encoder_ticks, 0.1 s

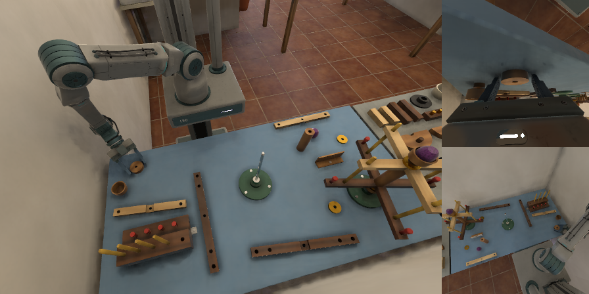R joints 59 60 -23 118 80 65 0, 273 -326 17, 61 35 -71, -50 86 -1, 69. Torso joints 551. Base. Camera 767 -11 799, -53 9 -84, 24 97 -5
2718,2733,1785,3385,2953,2793,2051,69,551,0,0,2048

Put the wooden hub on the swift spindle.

2719,2735,1787,3385,2958,2790,2044,69,551,0,0,2048
